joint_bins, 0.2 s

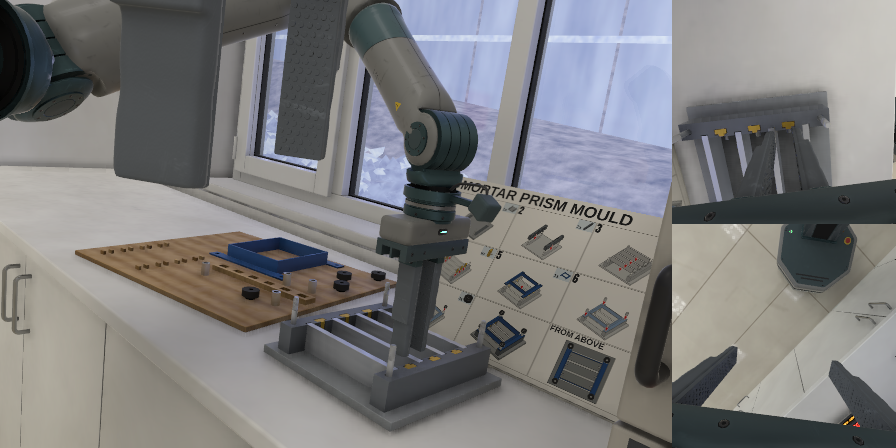R joints 116 38 -85 111 -63 101 -103, 496 -165 347, 0 0 -100, 0 100 0, 128. L joints -51 135 28 113 -74 51 15, 547 353 80, 1 0 -100, -54 -84 0, 24. Torso joints 741. Base. Camera 575 -384 361, -19 96 -19, 97 21 13

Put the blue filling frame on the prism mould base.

128 128 128 128 128 128 128 255 147 109 110 134 123 133 143 48 128 128 128 128
